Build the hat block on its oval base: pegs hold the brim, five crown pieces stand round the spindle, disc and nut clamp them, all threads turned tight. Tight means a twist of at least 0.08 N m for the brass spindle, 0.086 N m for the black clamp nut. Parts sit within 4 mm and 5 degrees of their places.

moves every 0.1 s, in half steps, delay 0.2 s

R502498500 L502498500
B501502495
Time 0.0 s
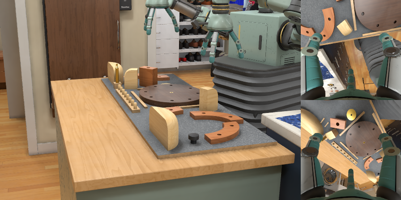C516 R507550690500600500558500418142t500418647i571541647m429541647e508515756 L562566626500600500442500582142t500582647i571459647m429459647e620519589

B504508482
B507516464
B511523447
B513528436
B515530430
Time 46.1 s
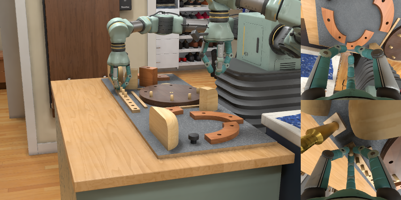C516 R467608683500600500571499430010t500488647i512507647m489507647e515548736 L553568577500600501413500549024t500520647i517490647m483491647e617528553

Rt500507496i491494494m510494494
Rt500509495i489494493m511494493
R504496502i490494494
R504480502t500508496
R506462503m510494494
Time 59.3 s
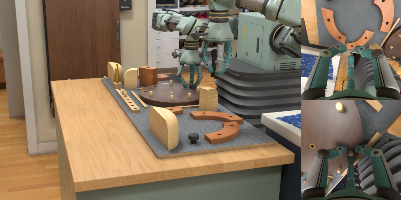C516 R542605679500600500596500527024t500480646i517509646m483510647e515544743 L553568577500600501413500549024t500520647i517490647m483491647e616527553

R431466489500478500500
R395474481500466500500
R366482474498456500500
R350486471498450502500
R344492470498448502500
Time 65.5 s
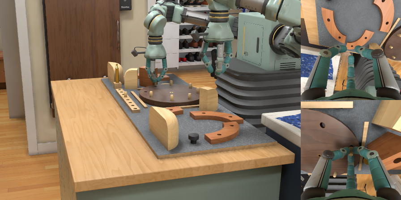C516 R505601686500600499525501597007t500489646i510506647m490506646e517536756 L553568577500600501413500549024t500520647i517490647m483491647e617528553

R502514502
R502514502
R502514502
hold
hold
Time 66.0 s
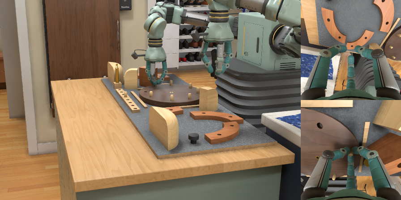C516 R505605686500600499525500597007t500489646i510506647m490506646e517538756 L553568577500600501413500549024t500520647i517490647m483491647e617528553

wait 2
Rt500505498i493496496m507496497
Rt500501499i498499499m502499499
Rt500499500i501500500m499500500
Rt500498500i502501500m498501500
Rt500497500i503502500m497502500
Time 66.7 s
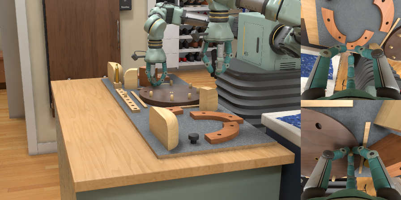C516 R505605686500600499525501597008t500488647i511506647m490506647e517538756 L553568577500600501413500549024t500520647i517490647m483491647e617528553

Rt500495500i504503500m495503500
Rt500494500i505503500m495503500
Rt500496500
hold
hold
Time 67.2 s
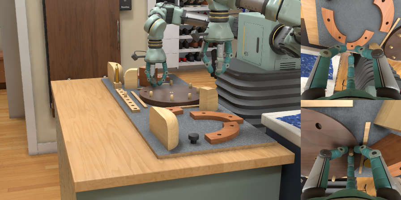C516 R505605686500600499525501597020t500482647i515509647m485509647e517538756 L553568577500600501413500549024t500520647i517490647m483491647e617528553

R502492502
R502472502
R498454498
R485450486500496500500
R469456467500492500500
R440468438500484500500
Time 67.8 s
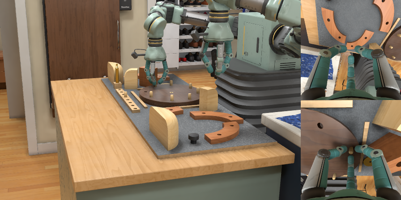C516 R505601686500600499525501597024t500480647i518510647m483510647e517535755 L553568577500600501413500549024t500520647i517490647m483491647e617528553

R417478411500478502500
R404486398502476502500
R402494396502476502500
R413502405500478502500
R424510418500480502500
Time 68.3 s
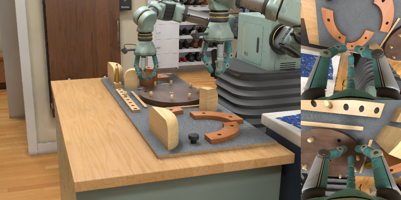C516 R493596673500600500514500599024t500480647i518510647m483510647e517533740 L553568577500600500413500549024t500520647i517490647m483491647e617527553

R438518435498484502500
R454524453500488504500
R471524471500492504500
R487518487
hold
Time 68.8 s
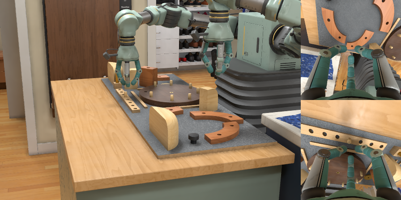C516 R477599655500600500501500600024t500480647i518510647m483510647e522539709 L553568577500600501413500549024t500520647i517490647m483491647e617527553

hold
hold
R506506505498498500500
R506516505
R506526505
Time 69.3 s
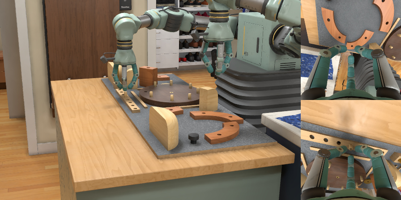C516 R475601654499600500499500600024t500480647i518510647m483510647e523541707 L553568577500600501413500549024t500520647i517490647m483491647e617527553

R504530504
R504528504
R504522504
R504512504
hold
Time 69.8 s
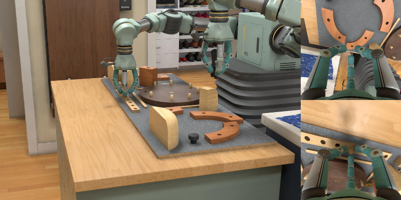C516 R475607654500600500498500600024t500480647i518510647m483510647e522543708 L553568577500600501413500549024t500520647i517490647m483491647e617527553

hold
Rt500504500i496497500m504498500
Rt500505500i495497500m505497500
Rt500505500i495497500
Rt500505500i495497500m505497500
Rt500505500i495497500m505497500
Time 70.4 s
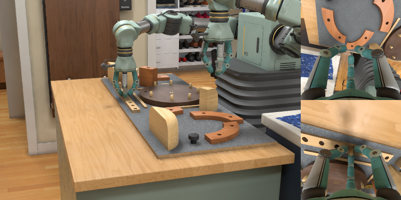C516 R475608654500600500498500600018t500483647i515508647m486508647e522544709 L553568577500600501413500549024t500520647i517490647m483491647e617527553

Rt500505500i494497500m505497500
Rt500502499i496498498m503498498
Rt500505497i492496495m508496495
Rt500508495i488493492m512493492
Rt500509495
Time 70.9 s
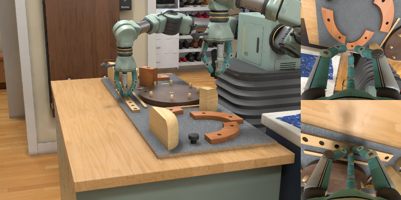C516 R475608654499600500498500600009t500488648i511506648m489506648e522544709 L553568577500600501413500549024t500520647i517490647m483491647e617527553

R504494504
R504480504t500508496
R506462505
R519450512
R536446520
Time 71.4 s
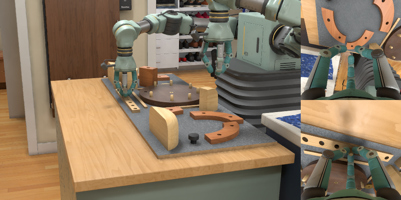C516 R475607654500600500498500600007t500489646i510506647m490505647e522544709 L553568577500600501413500549024t500520647i517490647m483491647e617527553

R561452534
R582458546
R589474551
R586490549
R567510537
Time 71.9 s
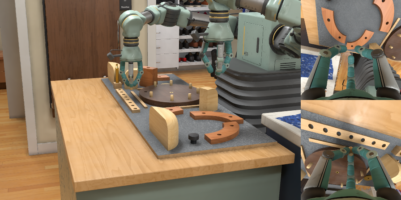C516 R485597659499600500498500600007t500489646i510506647m490505647e519533724 L553568577500600501413500549024t500520647i517490647m483491647e617527553

R542524522
R521526512
hold
R504508504
hold
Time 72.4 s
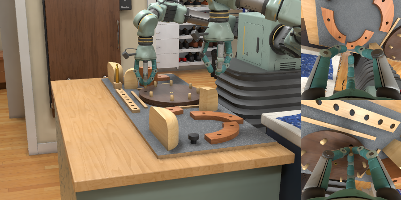C516 R495600665499600500498500600007t500489646i510506647m490505647e517534732 L553568577500600501413500549024t500520647i517490647m483491647e617527553

hold
R502496502500502500500
hold
hold
R502498502
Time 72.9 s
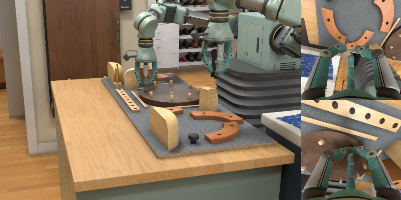C516 R495601665499600500499500600007t500489646i510506647m490505647e517534732 L553568577500600501413500549024t500520647i517490647m483491647e617527553

R500502504
R500504504
R500508504
R500510502
R500512502
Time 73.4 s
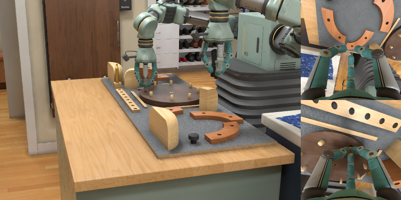C516 R495601665500600500499500600007t500489646i510506647m490505647e517535732 L553568577500600501413500549024t500520647i517490647m483491647e617527553

R502514502
R502514502
R502514504
hold
R502504502
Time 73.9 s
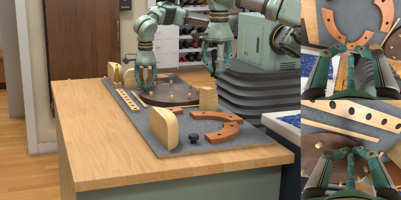C516 R495604665499600500499500600007t500489646i510506647m490505647e517536732 L553568577500600501413500549024t500520647i517490647m483491647e617527553

R502500502
hold
hold
Rt500507497i491494494m510496495
Rt500503499i496497498m504498498
Rt500499500i501500500m499500500
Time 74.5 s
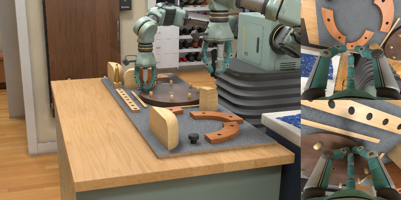C516 R495605665500600500499500600007t500489646i510506647m490505647e517537732 L553568577500600501413500549024t500520647i517490647m483491647e617527553

Rt500498500i501501500m498501500
Rt500497500i502502500m498501500
Rt500496500i503502500m497502500
Rt500494500i506503500m494503500
Rm495503500
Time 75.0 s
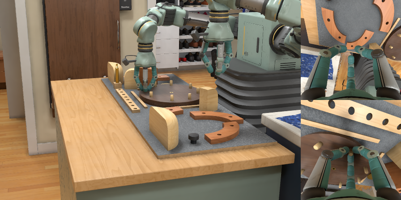C516 R495606665499600500499500600013t500485647i512507647m488507647e517537732 L553568577500600501413500549024t500520647i517490647m483491647e617527553

hold
Rm499501500
R502496502
R502478502
R502456502t500498500i501501500m498501500
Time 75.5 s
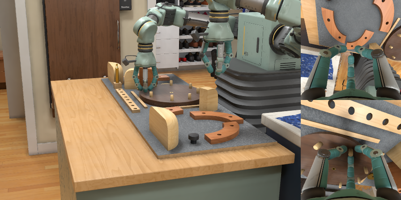C516 R495606665499600500499500600024t500480647i518510647m483510647e517537732 L553568577500600501413500549024t500520647i517490647m483491647e617527553

R503434508500502500500t500490500i508505500m491505500
R504424519500508500500t500482500i516509500m484509500
R504420541500520500500t500476500i521512500m479512500
R505424565500534500500e506464555
R505432591500548500500i509506499
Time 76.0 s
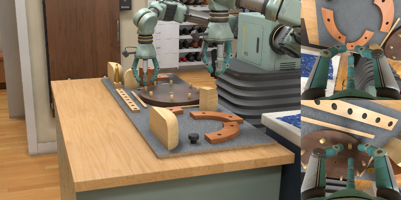C516 R495596666499600500501500600050t500466647i528516647m472516647e518532733 L553568577500600501413500549024t500520647i517490647m483491647e617527553

R507444611500558500500
R507458625500566500500
R509470632500570500500
R509482634500572500500
R509492634500570498500
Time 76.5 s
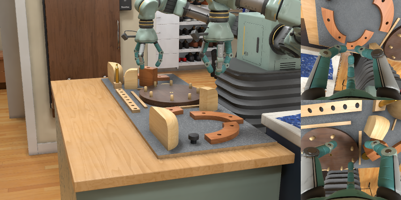C516 R496583689499600500542501591078t500453647i540524647m460523647e520525756 L553568578500600501413500549024t500520647i517490647m483491647e617527553

R509502634500570498500
R507510633502570498500
R509522632502570500500
R509532630502570500500
R508546623500568500500
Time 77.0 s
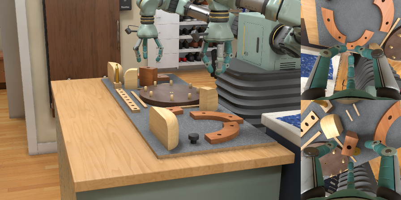C516 R497584713500600500578500563078t500453647i540524646m460523647e525527775 L553568577500600501413500549024t500520647i517490647m483491647e617528553

R508558617500564498500
R506568597500552500500
R506574575500540500500
R505568549500524500500
R503558528500514500500
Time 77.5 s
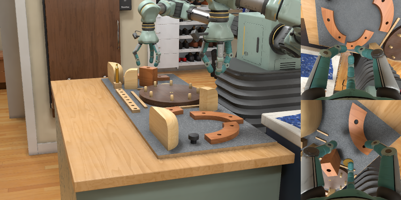C516 R498595737500600500597500523078t500453647i540524646m460523647e534535796 L553568578500600501413500549024t500520647i517490647m483491647e617528553

R503538512
hold
hold
hold
hold
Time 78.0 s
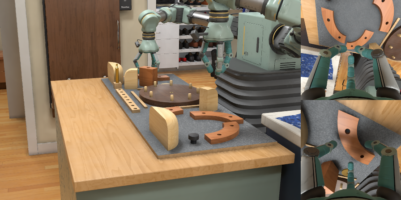C516 R498604742500600500599500515078t500453647i540524646m460523647e536542801 L553568578500600501413500549024t500520647i517490647m483491647e616527553

hold
hold
R500498498
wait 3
R502506500500502500500
R502514500500504500500
R504526500
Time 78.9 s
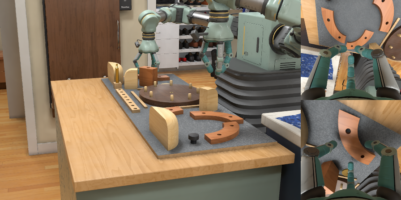C516 R498605741500600500599500515078t500453647i540524646m460523647e536542801 L553568578500600501413500549024t500520647i517490647m483491647e616527553

R502530500
R504528500
R502522500
hold
hold
